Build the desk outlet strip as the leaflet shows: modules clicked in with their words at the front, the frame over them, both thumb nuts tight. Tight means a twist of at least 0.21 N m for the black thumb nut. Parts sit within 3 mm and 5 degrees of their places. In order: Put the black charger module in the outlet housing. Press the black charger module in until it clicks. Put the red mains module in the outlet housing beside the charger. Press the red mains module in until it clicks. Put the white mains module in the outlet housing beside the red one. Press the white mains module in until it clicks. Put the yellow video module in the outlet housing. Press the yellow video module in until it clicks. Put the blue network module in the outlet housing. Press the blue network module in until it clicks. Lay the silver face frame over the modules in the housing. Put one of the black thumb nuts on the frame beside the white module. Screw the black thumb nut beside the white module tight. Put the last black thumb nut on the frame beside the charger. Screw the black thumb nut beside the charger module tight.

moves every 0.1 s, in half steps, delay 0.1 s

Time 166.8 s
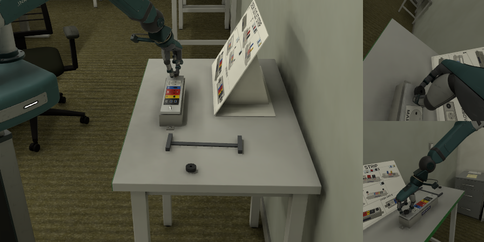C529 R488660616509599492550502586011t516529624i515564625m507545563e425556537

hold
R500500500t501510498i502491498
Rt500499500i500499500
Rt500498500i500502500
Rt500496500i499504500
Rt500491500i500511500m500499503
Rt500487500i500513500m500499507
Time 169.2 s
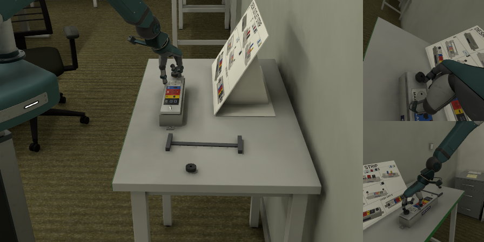C529 R484661605500600501567500575035t515514624i512585625m506543574e424547533

R456500541497490500500i504491500
R479502555497490500500
R513504544
R535502521500502500500i499504500
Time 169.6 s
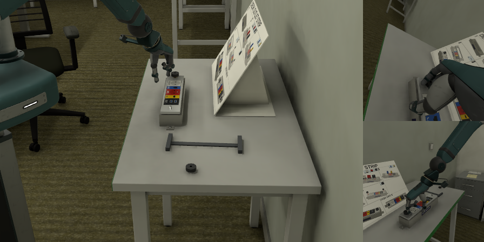C529 R478661612500600499562500578029t515514624i516574625m506543574e423550536

R536498501503506500500
R528498484501506498500i499504500
R524500471500506500500i498502500
R510500462
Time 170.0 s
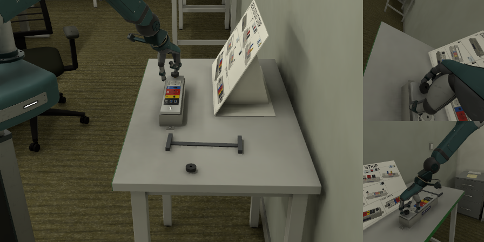C529 R485661612500600500565500576033t515514625i516581625m506543574e425552535

R492498460
R474498471i499494500
R462500487500496500500i501492500
R456500510500494500500i502491501
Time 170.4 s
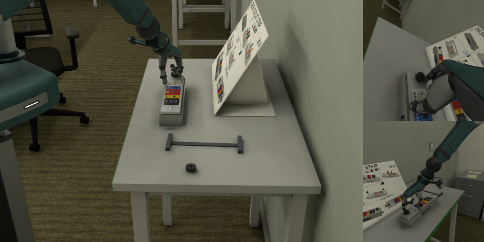C529 R484661605500600500566500575035t515514625i512585625m506543574e424547533

R453500539500490500500i503489500
R472502557498490499500
R509504549
R532502521499500502500i500504500
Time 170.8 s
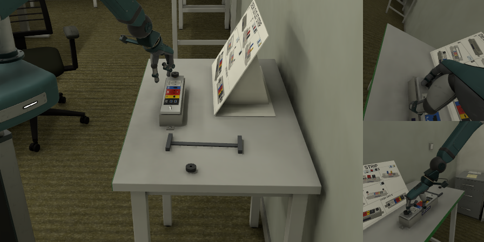C529 R478661613500600500563500578029t516514625i515574625m506543574e423550536

R535498498500504500500i500505500
R530498483500506500500
R524500471500506500500i499502500
R512498460501506498500
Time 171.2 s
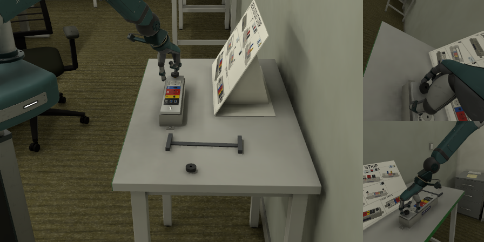C529 R485661612500600499565501576033t515514625i516581625m506543574e425552535

R493498458i499497500
R472500472500500500500i499494500
R459500487499496502500i500492500
R456500510499494502500i502491500
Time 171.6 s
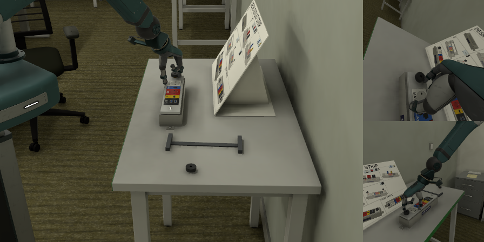C529 R484661605500600500566500575035t515514624i512585625m506543574e424547533

R454500540500490500500i503491500
R475502557498490499500i502498501
R512504546i501503501
R533502519500502500500i500503500
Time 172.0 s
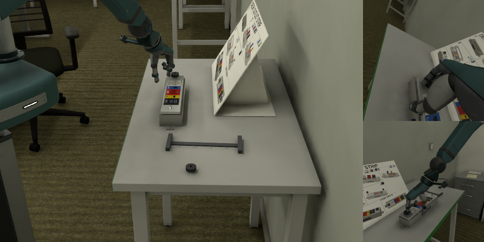C529 R478661613500600500562500578030t515514625i515575626m506543574e423551536

R535496498502506501500i500504500
R528498484500506500500i499504500
R524500471501506498500i498502500
R510500462
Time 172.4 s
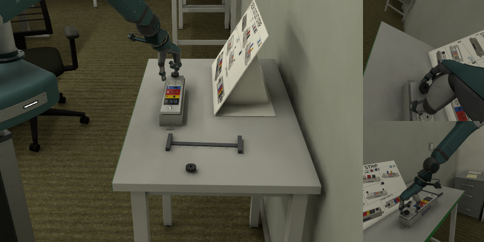C529 R485661612500600500565501576033t515514625i516581626m506543574e425552535

R492498460500502500500
R473498470i500494500
R460500486500496500500i501492500
R456500510500494500500i503491500
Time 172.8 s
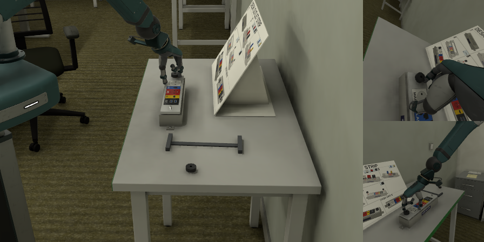C529 R484661605500600500566500575035t515514625i512585625m506543574e424547533

R454500540499490502500i503490499
R472500557498490499500
R508504548i501503500
R532502521500502500500i500504501
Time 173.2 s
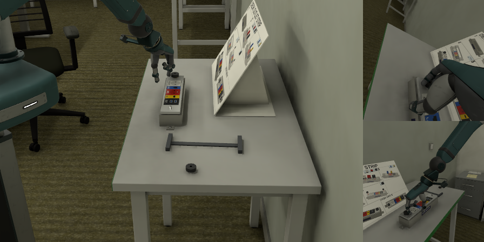C529 R478661613500600500562500578029t515514624i515574624m506543574e423550536

R538496498500506500500i500504501
R527498486500506500500i499504501
R517500475
R508500468500504500500
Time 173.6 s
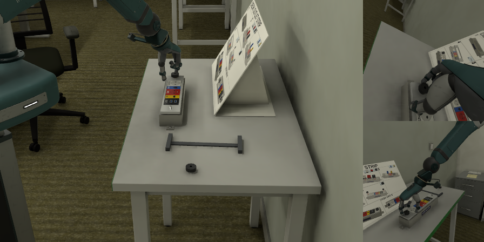C529 R485661613500600500565500576033t515514625i516581626m506543574e425552535

R496500463
R483500461500502500500i499494500
R466500459i500490500
R451500481500496500500i502489500
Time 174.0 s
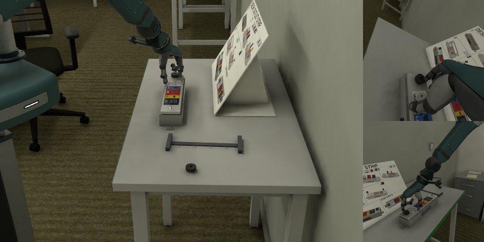C529 R484661605500600500566500575035t515514625i513585626m506543574e425547532

R447498521500490500500i502491499
R469500544499490502500i501499500
R506500546499496502500i500502500
R530500532500500500500i500503500
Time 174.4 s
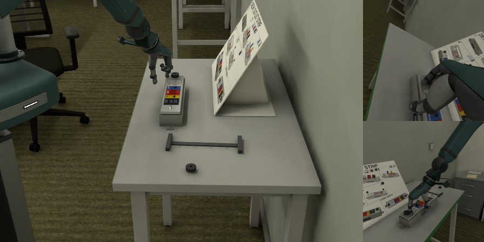C529 R477661610500600500562500578030t515514625i515576625m506543574e422548536

R535500513501504498500i500502500
R526500503
R515498497i499503500
Ri498502500
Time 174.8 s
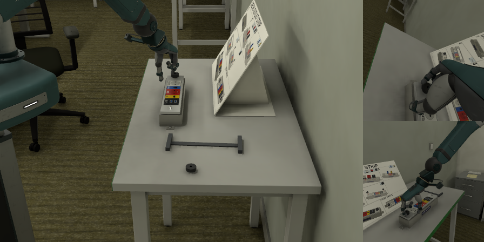C529 R482661613500600500563500577031t515514625i516578625m506543574e424552536

Ri498501500
hold
Ri498499500
R511500486500504500500
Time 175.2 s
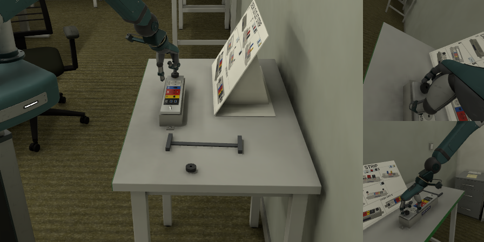C529 R483661613500600500563500577032t515515625i515581626m506543574e424552536

R524500473500508500500i499498500
R520500462i499495500
R504500460500506500500i499492499
R482500459i500491499
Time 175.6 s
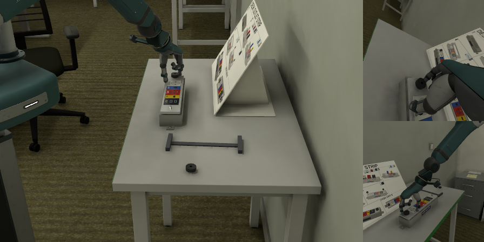C529 R486661608500600500566500575034t515514625i514584626m506543574e425550534

R466500459499500502500i501492499
R457498486499496502500
R453498526500490500500i501501501
R474500548i501502501
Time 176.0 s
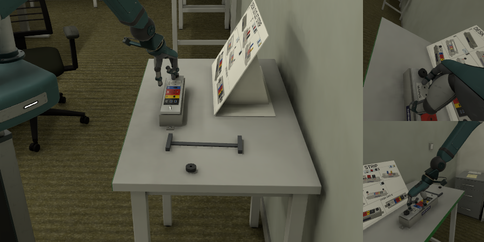C529 R479661604500600500565500576030t515514624i514576625m506543574e422545533

R510500544
R531500528i500501500
R537500512500504500500
R536500493500506500500
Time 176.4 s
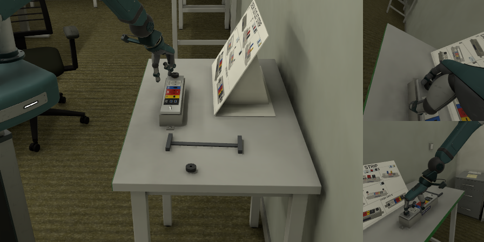C529 R480661612500600500563500578030t515514625i517575625m506543574e423551536

R537500476500506500500i498505500
R527500463500506500500i498502500
R510500456500506500500i497496500
R486500457i498492500
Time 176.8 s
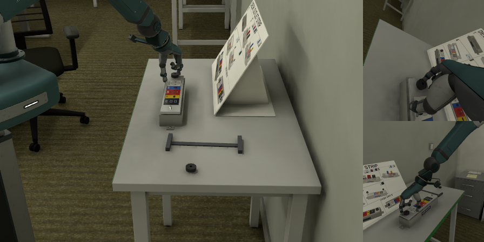C529 R486661609500600500566500575036t515514625i516587626m506543574e425550534

R466500459i499490500
R456500485500496500500i500491499
R453498526500490500500i501498500
R474500548
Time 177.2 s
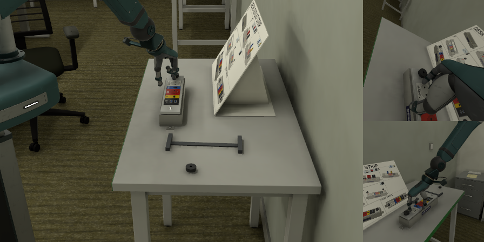C529 R479661604500600500565500576031t515514625i514577625m506543574e422545533

R509500546i501502500
R533500529
R538500510500504500500
R528500500
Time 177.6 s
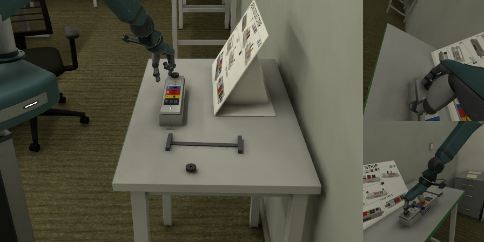C529 R480661612499600499563501578029t515514625i517573625m506543574e423551536

R521500496i498508501
Ri497511501
R516500493i497514501
Rt500502500i496511501
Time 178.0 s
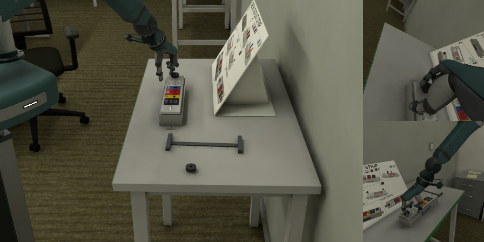C529 R481661613500600500564501577027t515514625i518570625m506543574e424551536

R506500492t500504500i497503501
R492500494500500500500t500508499i497498500m500500498
R492500504500498500500t500512498i498492498m500500497
R504500514t499501500i498503500m500500501
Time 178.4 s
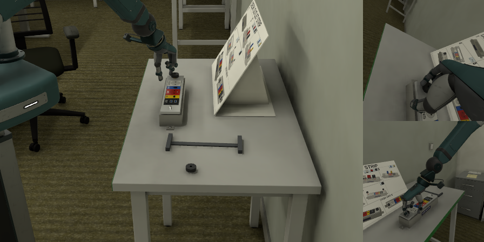C529 R480661613500600500563500578019t516522624i516569625m506543572e423551536

R520500514498496496500i499507501m500500502
R526500509495488491500t500495501i500507501
R527500504491478485500i500504500
R526500500488470480500i500500499
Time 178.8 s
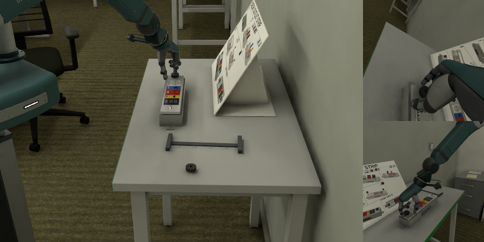C529 R485661615506600496556500583025t515520624i515575625m506543574e424555537

R517500501487464474500
R504500501487460469500i500499500
R496502499488462470500
R497502497492468475500
